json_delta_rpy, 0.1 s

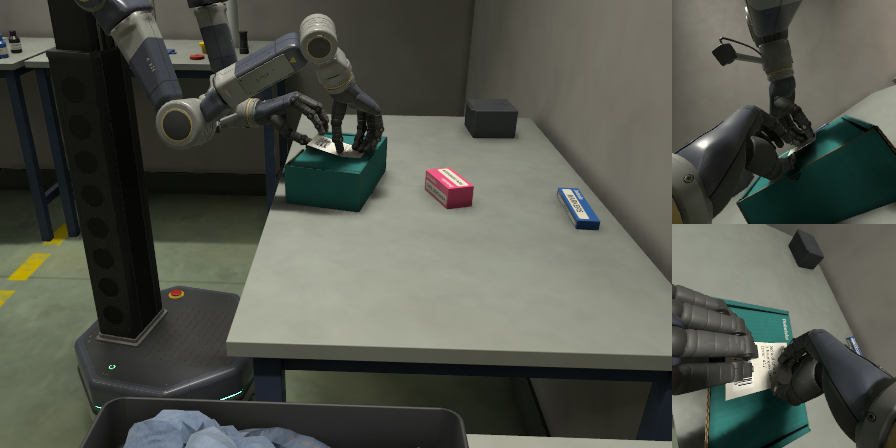R 539 -139 897, -7 -10 -99, 61 78 -12, 29, tips 15 24 124, 21 68 125, 4 69 125, -13 70 121, -28 72 109. L 466 -121 909, 82 -4 -58, -57 3 -82, 19, tips 15 -27 124, 21 -61 125, 4 -62 125, -12 -61 121, -28 -62 109. Base. Camera 793 -1307 1299, -21 88 -44, 97 24 1

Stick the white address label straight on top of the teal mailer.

{"right": {"grip": 0.34}, "left": {"grip": 0.24}}
